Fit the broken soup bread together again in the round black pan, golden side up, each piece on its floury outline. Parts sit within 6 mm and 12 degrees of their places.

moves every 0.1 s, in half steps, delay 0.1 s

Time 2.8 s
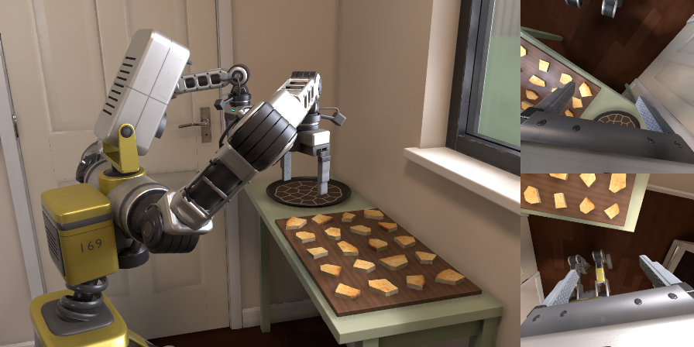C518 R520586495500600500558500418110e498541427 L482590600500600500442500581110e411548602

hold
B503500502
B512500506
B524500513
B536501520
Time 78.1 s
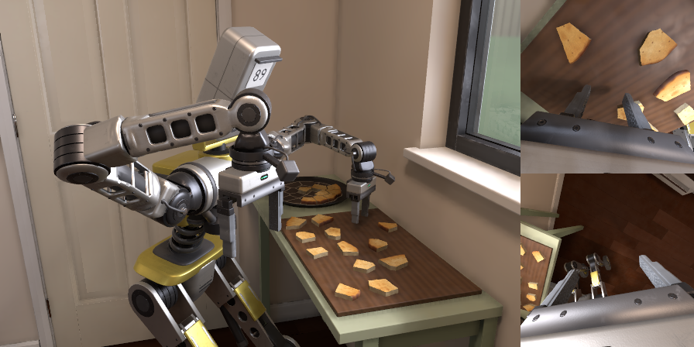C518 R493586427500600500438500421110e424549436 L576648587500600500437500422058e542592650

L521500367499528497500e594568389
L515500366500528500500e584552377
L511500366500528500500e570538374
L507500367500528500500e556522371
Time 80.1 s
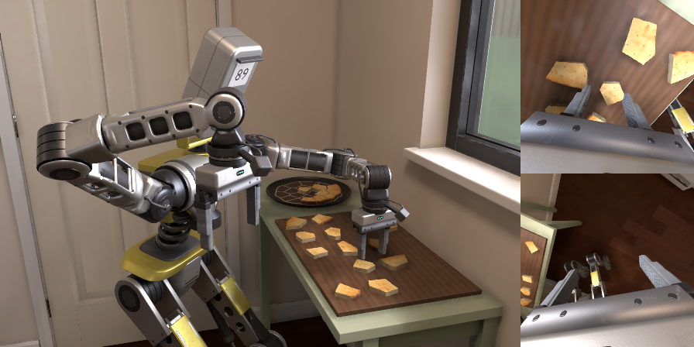C518 R481586436500600501439500421110e414549442 L567648532500600500409500458058e562606601

B438499506
B442499506
B449500506
B459500505
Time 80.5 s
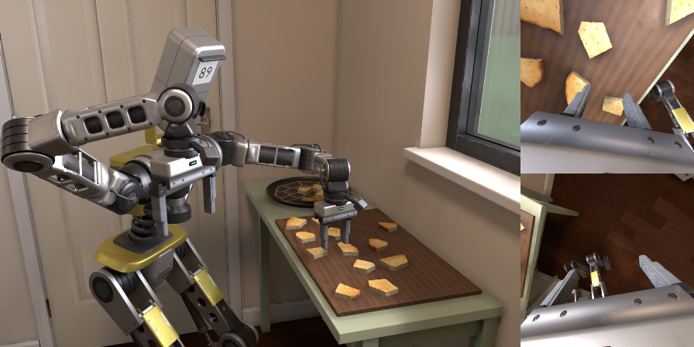C518 R461586449500600500441500420110e394549454 L545648547500600500410500456058e539606616

B472500503
B486500501
hold
hold
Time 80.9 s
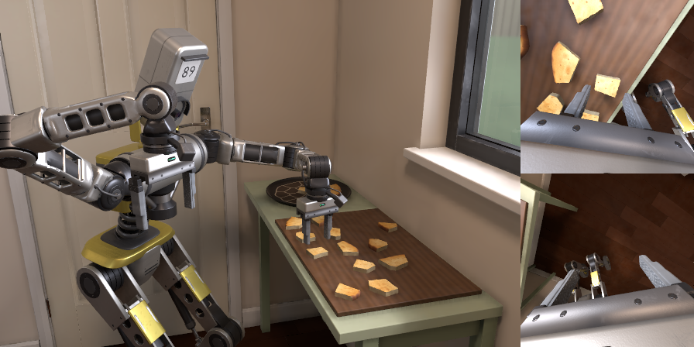C518 R452586455500600500441500419110e383550460 L536648553500600500410500455058e527606624

hold
hold
hold
L500518500
L499536502
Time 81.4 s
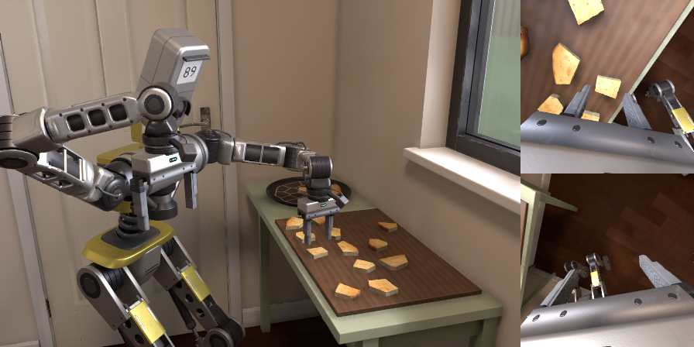C518 R453586454500600501441500419110e384549460 L537648553500600500410500455058e527606623

L499540502
L500530500
L500520500
L500510500
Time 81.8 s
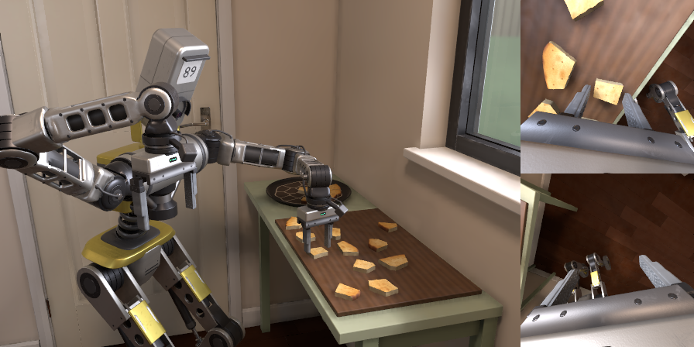C518 R453586454500600501441500419110e384549460 L537655553500600500410500455058e526609624

hold
hold
L500500500500502500486
hold
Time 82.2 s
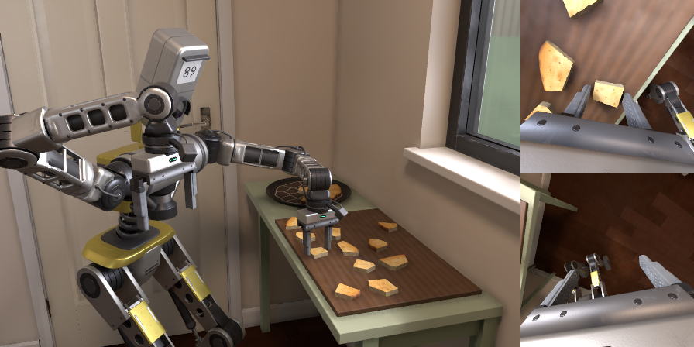C518 R453586454500600501441500419110e384549460 L537656553500600500410500456058e526610624

L500500500500500500500
hold
hold
hold
L500482500
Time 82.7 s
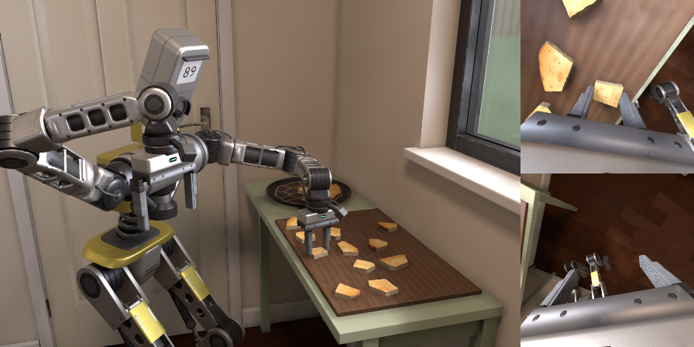C518 R453586454500600501441500419110e384549460 L537657553500600500410500456046e526610624

L501466504500496500500
L503464527500480500500
L505474553502460501500
L507486577502440501500
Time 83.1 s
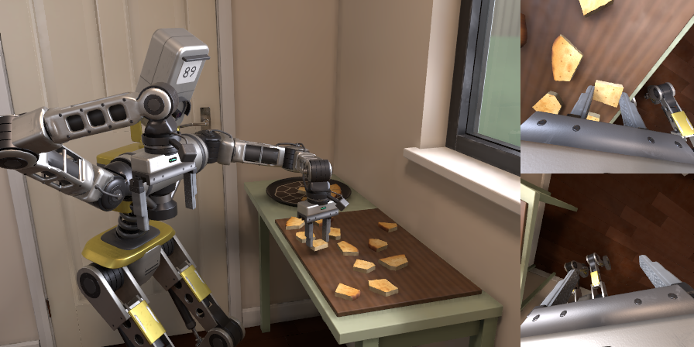C518 R453586454500600501441500419110e383549460 L537651557500600500415500447046e526608626

L509494590501426498500
L510500599501420498500
L509500601501420498500
L509502601503420499500
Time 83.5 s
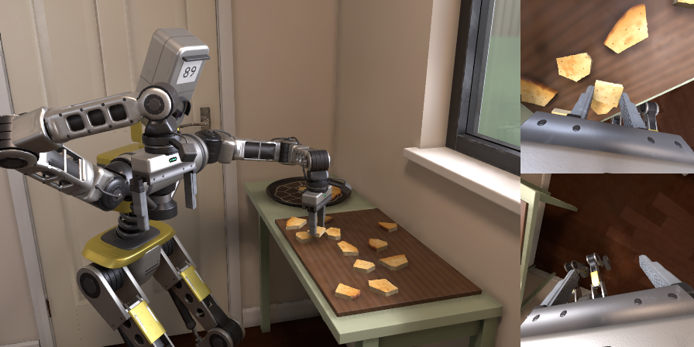C518 R453586454500600501441500419110e383550460 L539649576501600501454501411046e522606643

L509500601503422499500
L510500599501422498500
L508500598501420496500
L507500600501420496500
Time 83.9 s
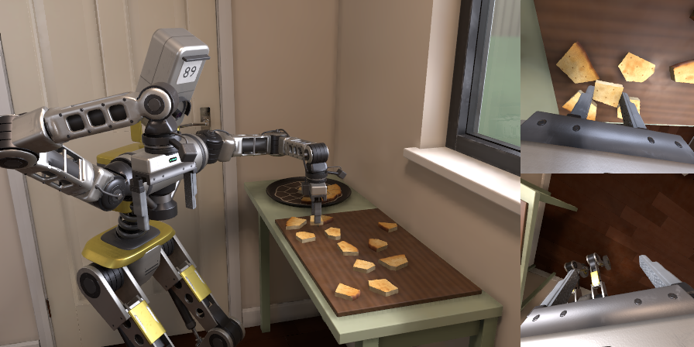C518 R453586454500600501441500419110e383550460 L541649598502600502511502401046e513603660

L509500601501420496500
L510500599501420496500
L510500599501422496500
L509500601499422496500
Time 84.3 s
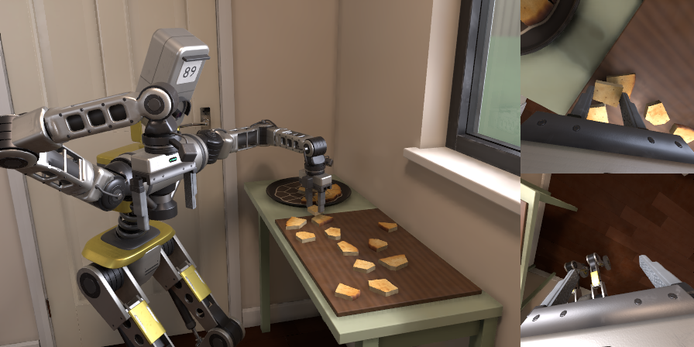C518 R453586454500600501441500419110e383550460 L543649619503600504564501424046e500597674

L509500601499420496500
L507500600499420496500
L510500599499422496500
L510500599499422496500e455480520
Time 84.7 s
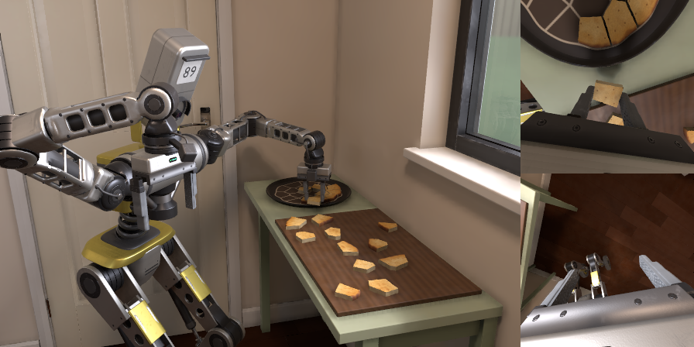C518 R453586454500600501441500419110e383550460 L545649640504600505596498472046e488589682

L509500601500422494500e458488517
L509502601500422494500e464486513
L509506601500422494500
L510514599498420493500
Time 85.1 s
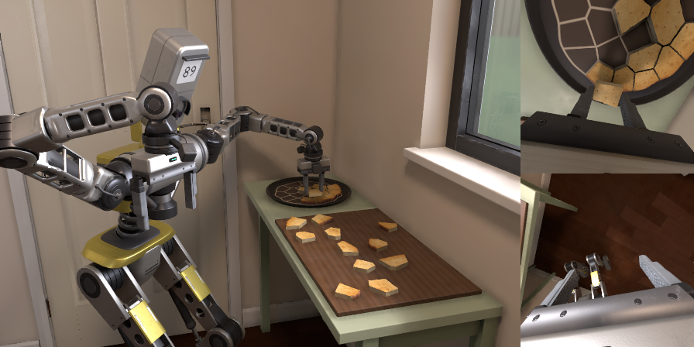C518 R453586454500600501441500419110e383549460 L547650662504600507595494530046e479585685

L509518596498422493500
L506516585500432494500
L505510570499446496500
L505506546499464496500
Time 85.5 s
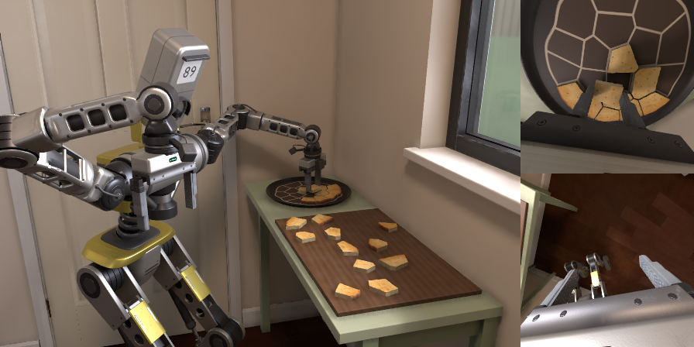C518 R453586454500600501441500419110e383549460 L548653681505600508567491574046e476583686

L503502527499478497500
L502500513
hold
hold
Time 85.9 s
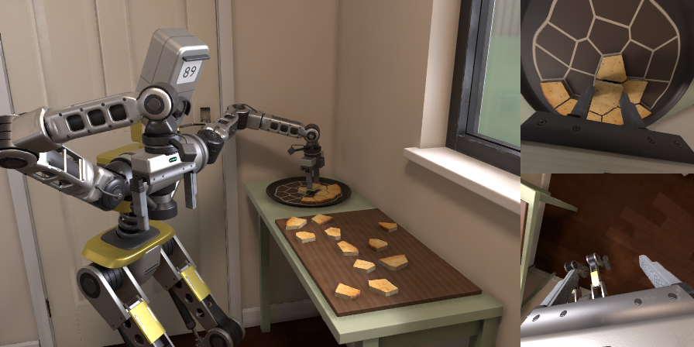C518 R453586454500600501441500419110e383549460 L549654686505600508555491583046e476583686

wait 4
L501500498
hold
L501500498
hold
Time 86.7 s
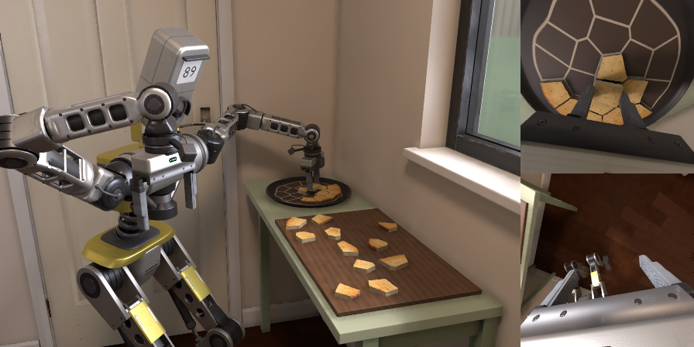C518 R453586454500600501441500419110e383549460 L549654686505600508556491583046e476583686

hold
L503508499500498500500
L503516499
L500520500
L500520500
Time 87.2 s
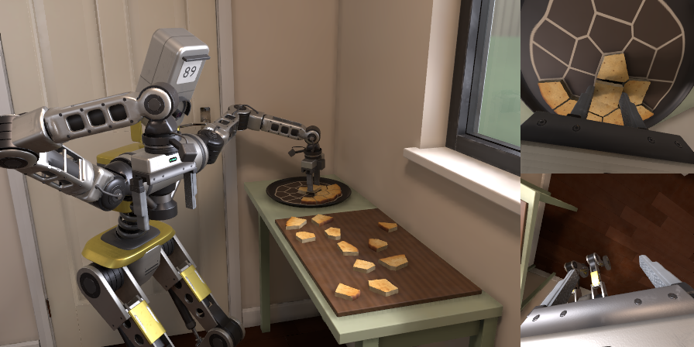C518 R453586454500600501441500419110e383549460 L549656686505600508555491583046e477583686

L500514500
L500506500
L500502500
L500500500500500500505
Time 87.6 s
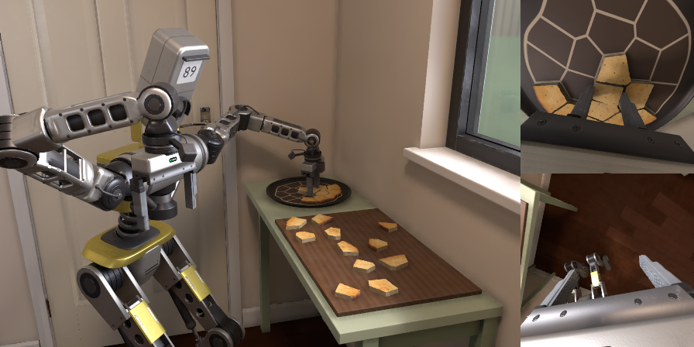C518 R453586454500600501441500419110e383549460 L549658686505600508555491583046e477584686

hold
L500500500
hold
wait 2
L501486498
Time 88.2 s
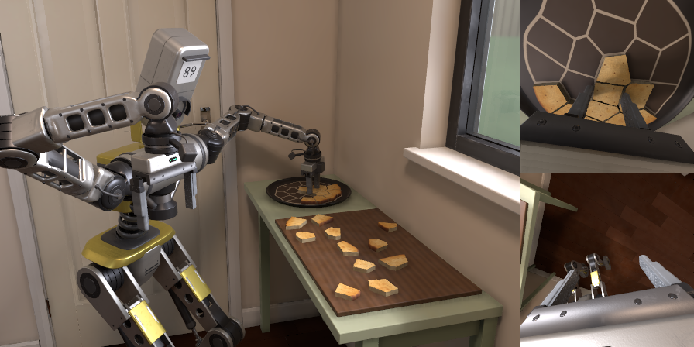C518 R453586454500600501441500419110e383549460 L549658686505600508555491583051e477584686

L498474493500502500500
L492472470500516500500e483500505
L482476443501532503514
L473480414500548506500
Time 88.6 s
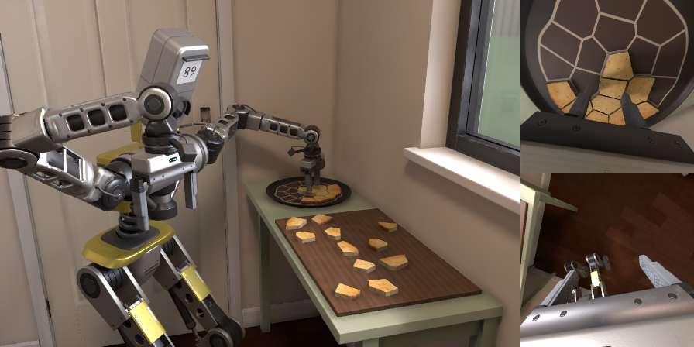C518 R453586454500600501441500419110e384550460 L548654681505600508561491579051e476583686

L468482393499560508500
L464486384500564506500
L463488383498564506500
L463494383498564506500
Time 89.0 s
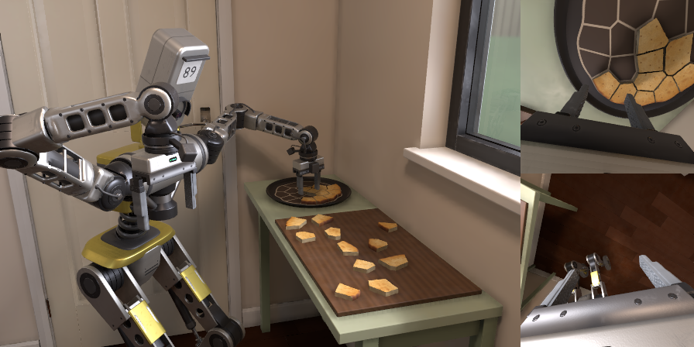C518 R453586454500600500441500419110e384550460 L541650659504600506589494546065e475582686

L464498384498564506500
L464502384498564506500
L464504384496564505500
L464508384496564505500
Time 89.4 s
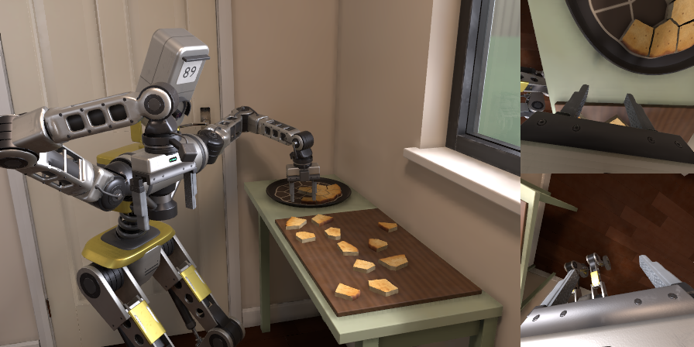C518 R453586454500600500441500419110e384550460 L533650634503600504600497500065e481585685

L465512388496562505500
L469512400497556503500
L473510419497544503500
L483506445497530501500
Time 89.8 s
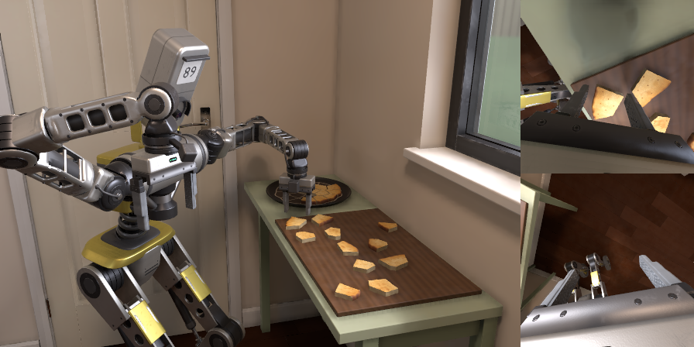C518 R453586454500600500441500419110e384550460 L526652612501600501591500457065e495594678

L490502469497518501500
L496500486500508500500
L499500496500502500500
hold
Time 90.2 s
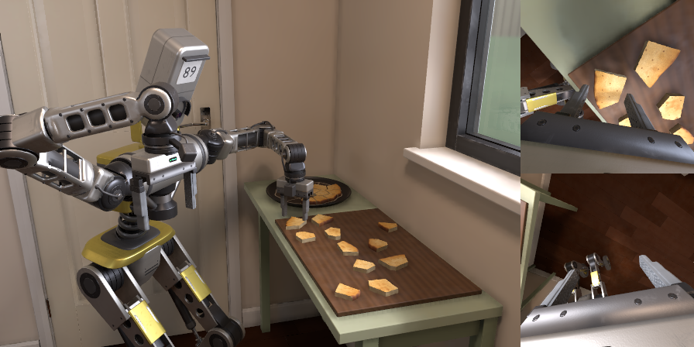C518 R453586454500600500441500419110e384550460 L524652606500600500585500447065e500598674

hold
hold
L500516500
L500530500
L500526500
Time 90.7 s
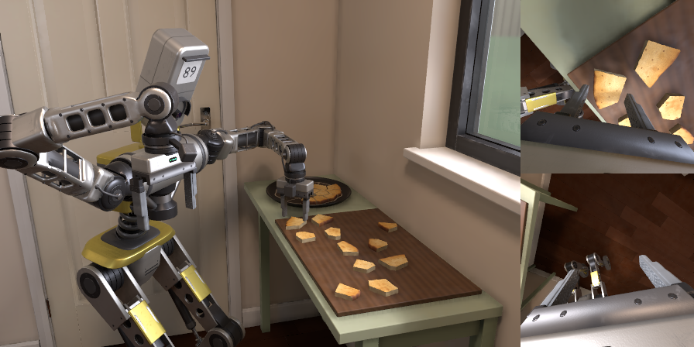C518 R453586454500600501441500419110e384550460 L525653606500600500585500447065e500598674

L500512500
hold
hold
L500500500500500500487
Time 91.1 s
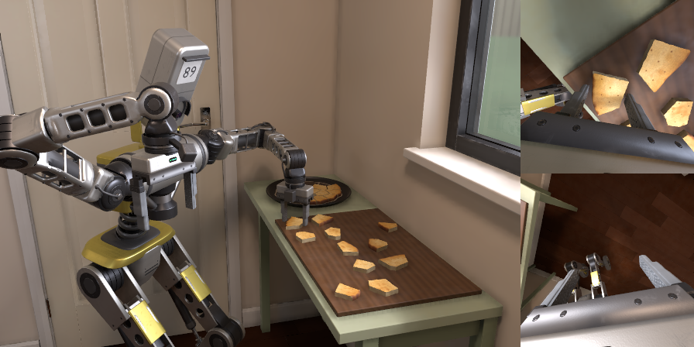C518 R453586454500600501441500419110e384550460 L525657606500600500585500447065e500599674

hold
hold
hold
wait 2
L500482500
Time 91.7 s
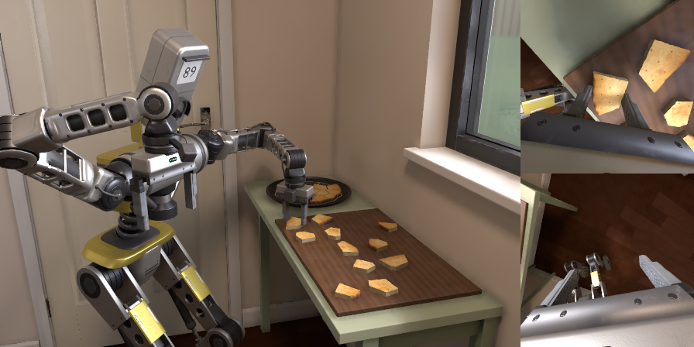C518 R453586454500600501441500419110e384550460 L525657606500600500585500447053e500599674

L500466506500502500500
L508464532500512500500
L514474562500524500500
L521486592500536500500
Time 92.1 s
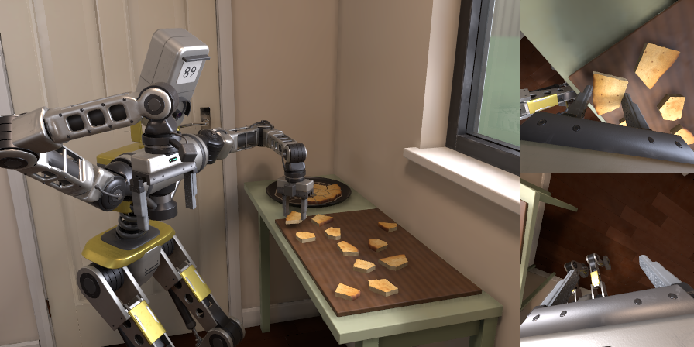C518 R453586454500600501441500419110e384550460 L525652608500600500583500444053e498596676

L524496612500544500500e418454546
L525500623500548500500
L527500624500548500500
L527500624500548500500
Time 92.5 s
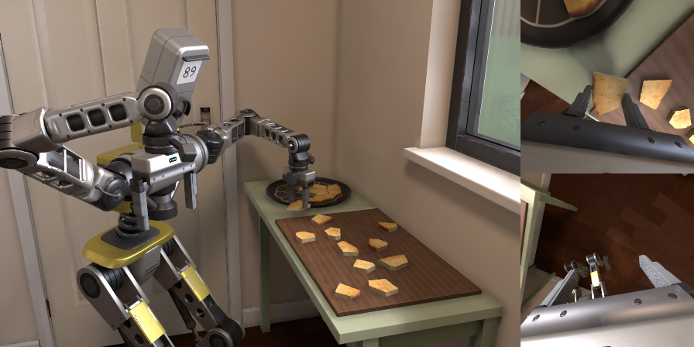C518 R453586454500600501441500419110e384550460 L530650631500600499563500423053e482587684

L527500622500548500500
L527500622500550500500
L527500622503550499500
L527500624503548499500e486502504
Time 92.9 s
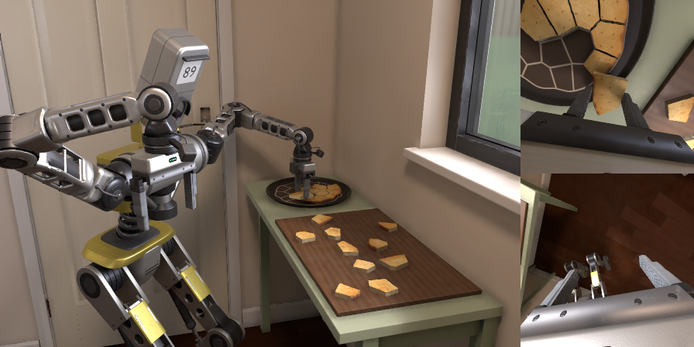C518 R453586454500600501441500419110e383550460 L536650657499600499533499406053e472581687

L527500622500548500500e495508502
L527500622500550500500e506512500
L527502622500550500500
L527512622503550499500
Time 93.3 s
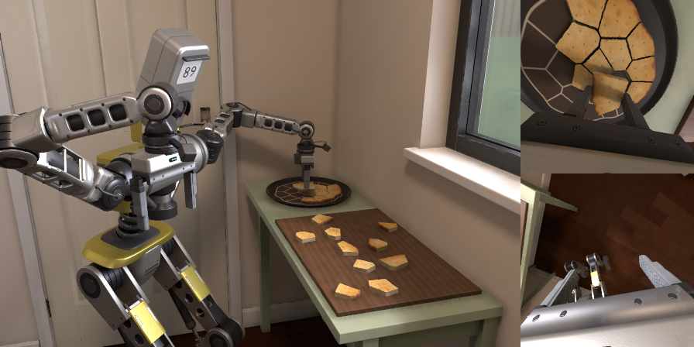C518 R453586454500600501441500419110e383550460 L541650683500600499499499400053e471582687

L526522619503548499500
L523522603502542501500
L521518584500534500500
L516512557501524498500
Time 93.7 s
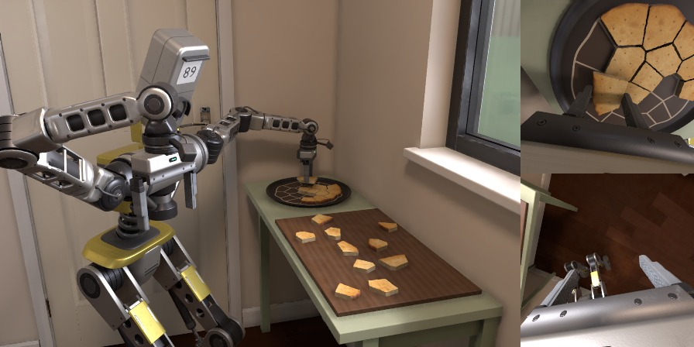C518 R453586455500600501441500419110e384550460 L546653708500600499466499406053e479586685

L510506533503516499500
L504502512502508501500
hold
hold
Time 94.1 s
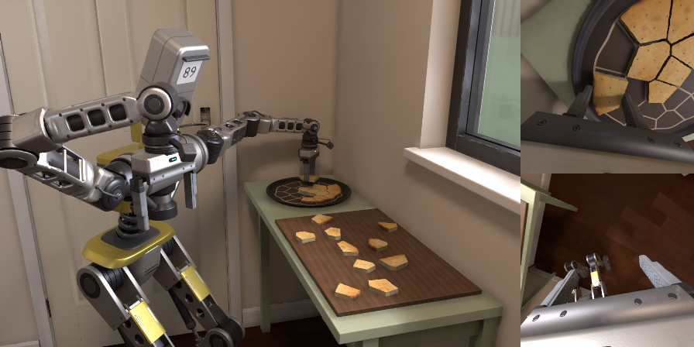C518 R453586454500600501441500419110e384550460 L549655717500600500454500411053e486590683

hold
L500506500
L500514500
L501520498
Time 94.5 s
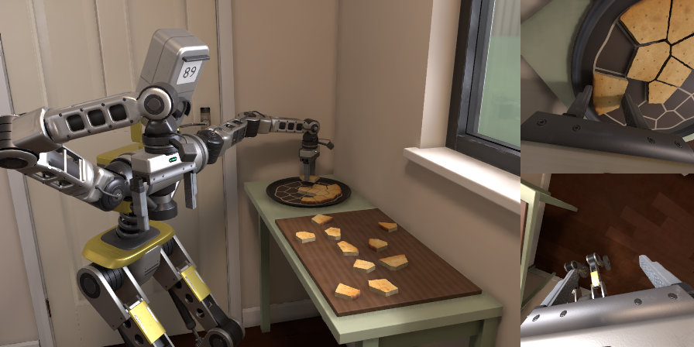C518 R453586454500600501441500419110e384550460 L549655717500600500454500411053e486590683

L503520499
L500514500
L500506500
L500502500
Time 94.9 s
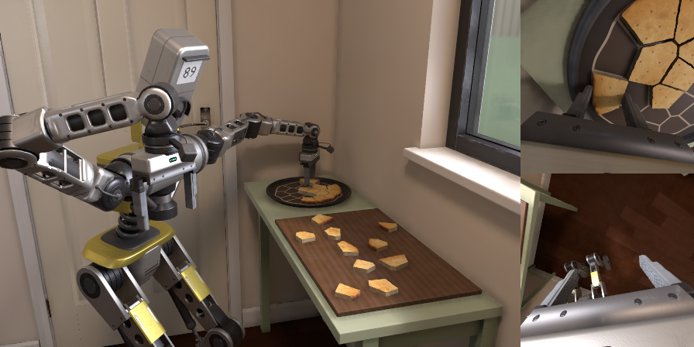C518 R453586454500600501441500419110e384550460 L549659716500600500455500411053e487591683

L500500500500500500504
hold
L500500500
hold
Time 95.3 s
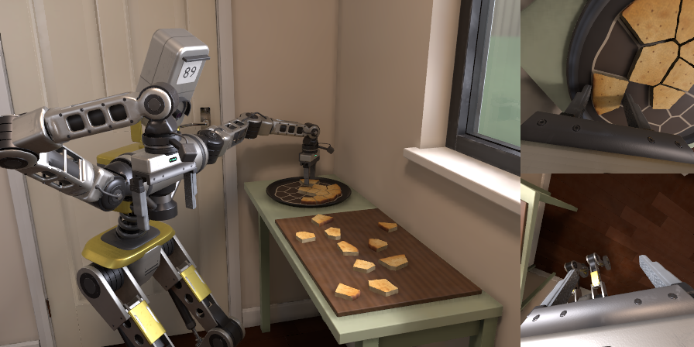C518 R453586454500600501441500419110e384550460 L549659717500600500455500411057e487591683

hold
L500486500
L498474493
L495472465500494500500
L490478431500488500503
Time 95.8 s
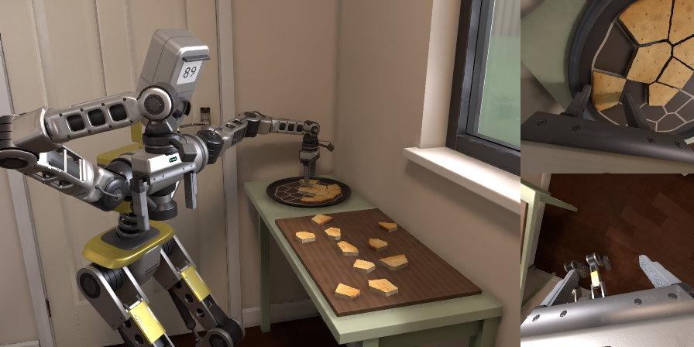C518 R453586454500600500441500419110e384550460 L549656715500600500455500411057e486590683

L487480398500482500500e447474518
L482480375500476500500e450478514
L482480364498474499500e463486510
L480480364498476499500
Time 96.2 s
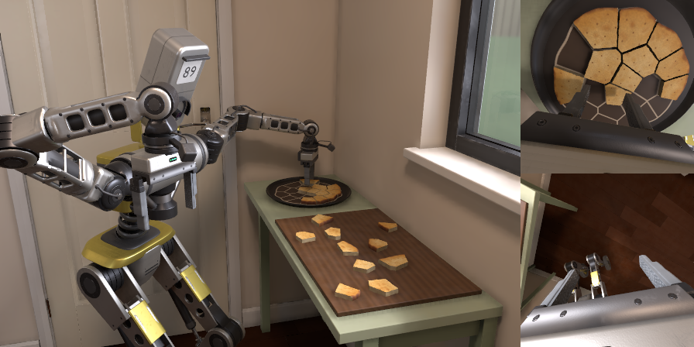C518 R453586454500600500441500419110e384549460 L546652693500600501468501405060e476584686

L483488362499476502500
L483496362499474502500
L483500362497474501500
L480500364498474499500
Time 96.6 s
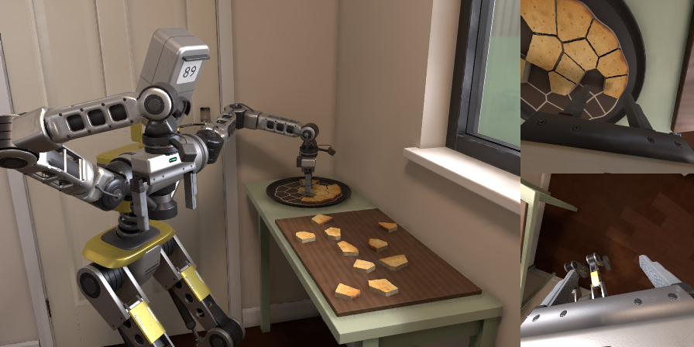C518 R453586454500600500441500419110e383549460 L542649664500600501486501401060e474583687

L481502362500476500500
L482502364499476502500
L482502364497474501500
L482500364498474499500
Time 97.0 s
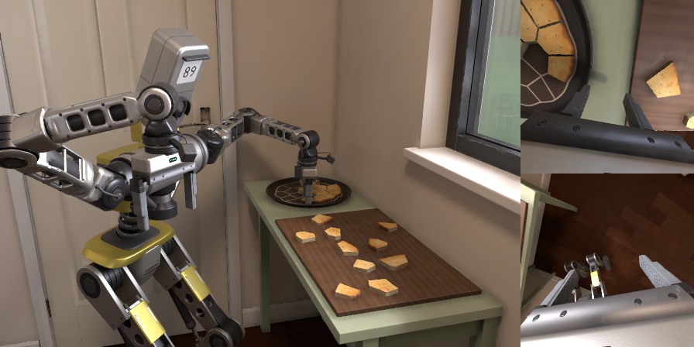C518 R453586454500600500441500419110e383549460 L538650635500600501504501400060e483586684

L482500364500474500500
L484500365499474502500
L484506365498474499500e592546418
L482512369498474499500e583544408
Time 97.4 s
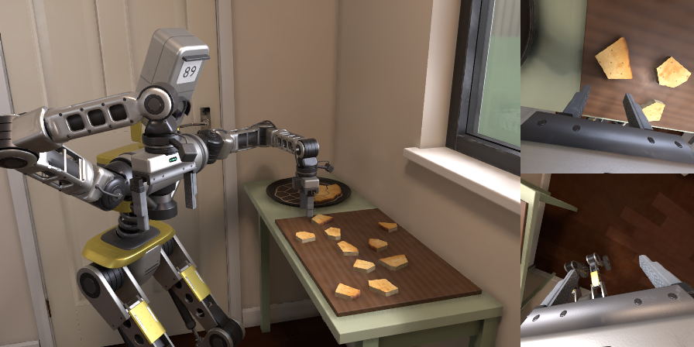C518 R453586454500600500441500419110e383549460 L534650606500600500522500402060e501597673

L483512384500478500500e570538408
L484512406499482502500e552532419
L493506436500488500500e534514446
L494502462498492499500e518508468
